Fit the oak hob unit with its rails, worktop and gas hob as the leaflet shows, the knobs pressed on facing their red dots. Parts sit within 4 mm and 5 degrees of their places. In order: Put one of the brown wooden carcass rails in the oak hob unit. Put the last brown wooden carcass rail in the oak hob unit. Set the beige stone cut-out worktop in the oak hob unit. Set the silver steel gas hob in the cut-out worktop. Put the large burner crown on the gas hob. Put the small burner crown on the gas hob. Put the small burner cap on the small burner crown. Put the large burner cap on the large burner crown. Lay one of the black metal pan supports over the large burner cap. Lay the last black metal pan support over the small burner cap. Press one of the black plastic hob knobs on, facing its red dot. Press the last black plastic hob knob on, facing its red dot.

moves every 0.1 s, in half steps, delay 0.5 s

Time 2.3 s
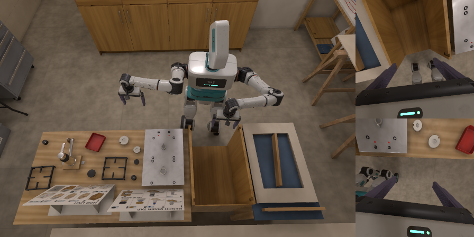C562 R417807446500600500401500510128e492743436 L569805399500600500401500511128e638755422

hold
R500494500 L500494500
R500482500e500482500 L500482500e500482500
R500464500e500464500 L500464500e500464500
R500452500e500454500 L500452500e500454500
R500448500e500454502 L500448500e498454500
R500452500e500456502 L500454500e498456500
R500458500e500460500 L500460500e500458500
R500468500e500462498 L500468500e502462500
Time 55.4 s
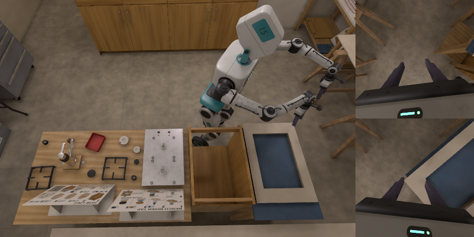C562 R710836419516597482424500434073e632773405 L774837474516597482425500434073e708766541

B499500422
B499500424
B499500428
R500498502 B499500433
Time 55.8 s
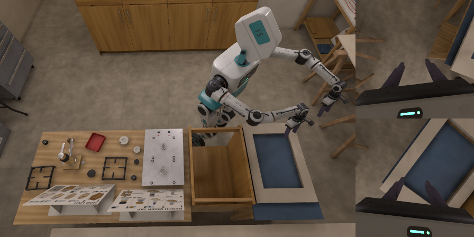C562 R686836390511597478410500456073e603772396 L761837428511597479411500455073e714766506

B499500439
B499500446
R502500500 B499500454
L502500502 B499500464
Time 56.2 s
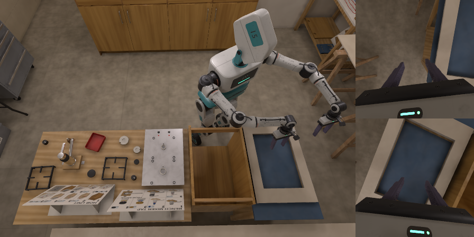C562 R658836370506597476402501478073e579772395 L740837389506597477403500477073e712766476

B500500474
R502500502 L504500502 B500500484
R504500500500498500500 L504500502
hold
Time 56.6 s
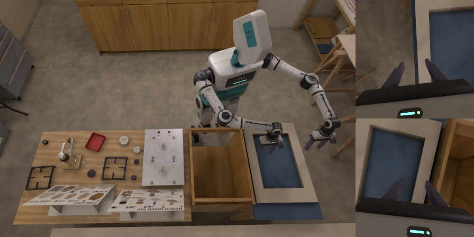C562 R635836360502597476400501495073e562772398 L719837365502597476400500493073e706766456

hold
hold
R498500500
hold
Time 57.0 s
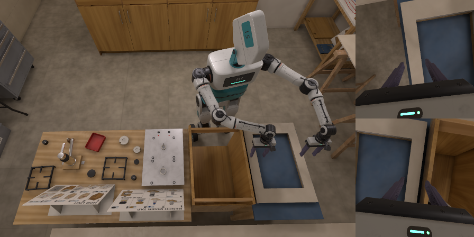C562 R628836358501597475400501500073e556772400 L712837359500597476400500499073e704766450

hold
R500502500 L500502500
R502510500 L502508500
R504518502 L504516502
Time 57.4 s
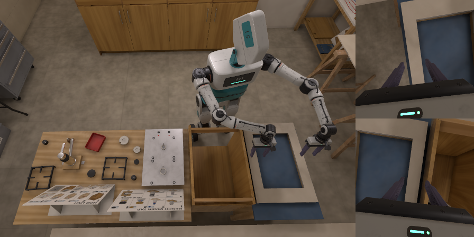C562 R628836358501597475400501499073e557772400 L713836359500597476400500499073e705766450

R506522503500498500500 L504522502
R506522503 L504520502
R502514502 L502512502
hold
hold
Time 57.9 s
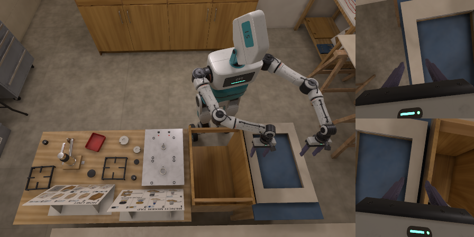C562 R628837358501597476400500500073e557773400 L713838359500597476400500499073e705767450

hold
hold
hold
hold
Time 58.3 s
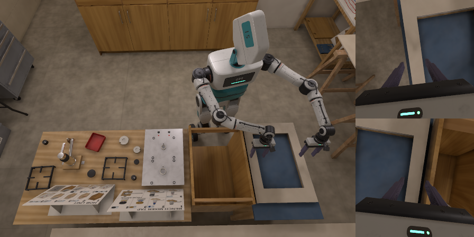C562 R629841359501597475400500499073e557774400 L713841360500597476400500499073e705768450

R500510498 L498508498
R500520498 L498520498
R500536500 L496536498
R500546498 L498548498
R500556500 L500556500
R500556500 L500558500
R500550500 L498550500
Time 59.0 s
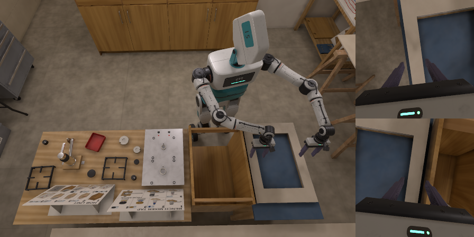C562 R629842359501597476400501499073e558776400 L713842360500597476400500499073e704769450

R500538500500500500500 L500538500
R500528500 L502528500
R500520500 L500520500
hold
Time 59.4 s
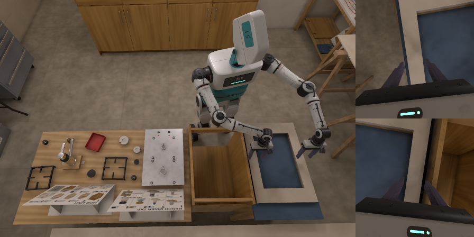C562 R629853359501597476400500499073e559782402 L713853359500597476400500499073e702775449

R500502500
R500500500500500500460 L500500500500500500460
R500500500500500500460 L500500500500500500460
R500500500500500500460 L500500500500500500460
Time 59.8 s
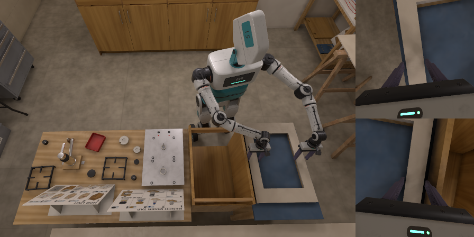C562 R629861359501597476400500499073e560785403 L713861359500597476400500499073e701779448

R500500500500500500460 L500500500500500500460
R500500500500500500490 L500500500500500500490
R500500500500500500490 L500500500500500500490
R500500500500500500490 L500500500500500500490
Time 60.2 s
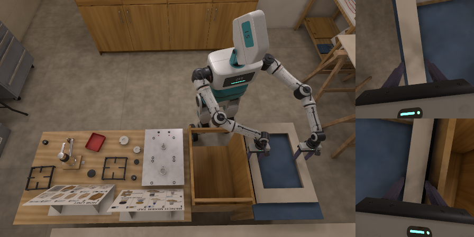C562 R629862358500597476400500499073e560785403 L713861359500597476400500499073e701779448

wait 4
R500490500 L500490500
R500478500e497482494 L500478500
R500458500 L500458500e508474501
R500436500 L500436500
R500418500 L500414498
R500400502 L500396498
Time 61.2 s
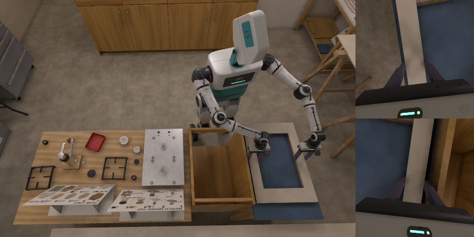C562 R629862359500597476400500499064e559785403 L713862359500597476400500499064e701779448

R498400502 L500398502
R500404504 L500402502
R498412502 L498408502
R494414501e491460493 L494412499e507462507
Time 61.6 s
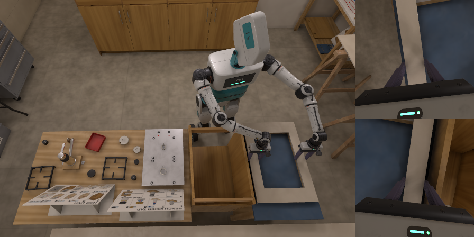C562 R629856358500598478400499498064e559780402 L713856359500598478400499498064e702774448

R466434501e461466484 L468432499e505466509
R436458500e432478476 L438454498e503476506
R410474498 L410470498e498484500
R398478496 L398474496e491488491
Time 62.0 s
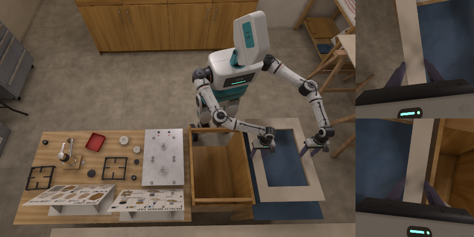C562 R629838359500597477400499499064e558772400 L713839359500598478400499499064e704767450

R394478498 L394478496e484488482
R394480500 L394480496e480490480
R394484500 L396482496e476490478
R396484498 L396480496e472494475
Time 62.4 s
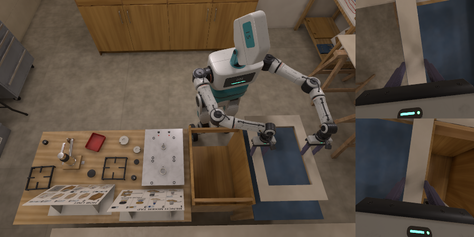C562 R620830358500597476400500499064e545769396 L704830359500597476400500499064e705762450

R394484498 L396480496e467492471
R394484500 L396480496e464492473
R396484500 L396480496e459490470
R396484500 L396480496e453490467
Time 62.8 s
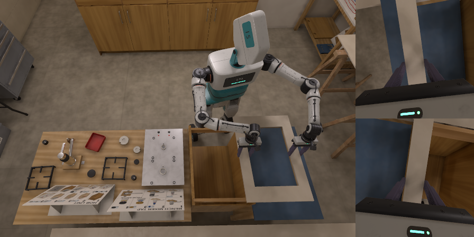C562 R600829356501597476400500498064e527769395 L684829358500597477400500498064e701761447

R396482498 L396480496e449494467
R396484498 L396480496e445494469
R396484500 L396482496e440496470
R396484500 L396482494e436494474
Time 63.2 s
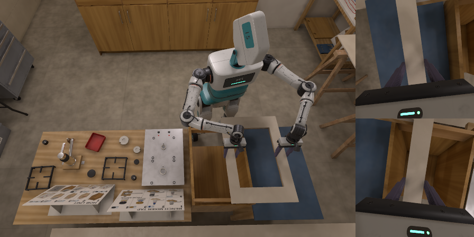C562 R574829355501597476400501498064e501770400 L658829356501597477400500498064e691760438

R396486500 L398484495e428494473
R400490499 L402486495e430496479
R414498500 L414494498e435496484
R432508502 L434504498
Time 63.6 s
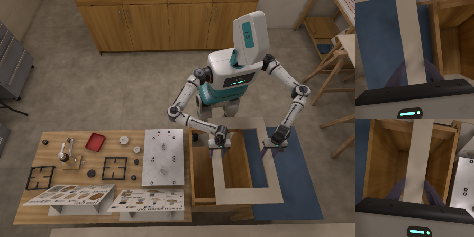C562 R555829354501597476400501498064e488769407 L638829355501597478400500498064e681760433

R463516505 L466514499
R490514503 L490514499
R503504506 L504502502
hold
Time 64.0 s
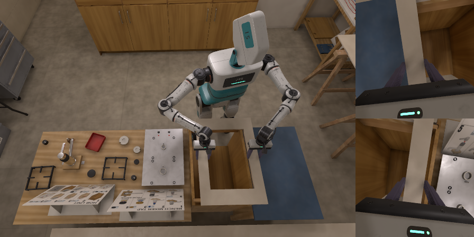C562 R529830353502597476400501498064e472769421 L613830354501597478400501498064e661760426

R499482506
hold
hold
hold
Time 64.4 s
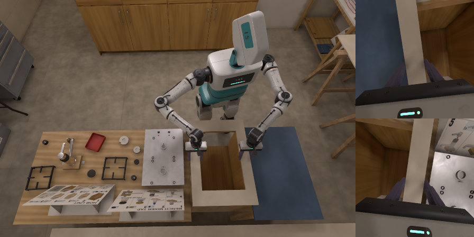C562 R522836352501597476400501498064e469770423 L606836353501597477400501498064e656763425

R499484506
hold
hold
R499488506 L500486504496500502500
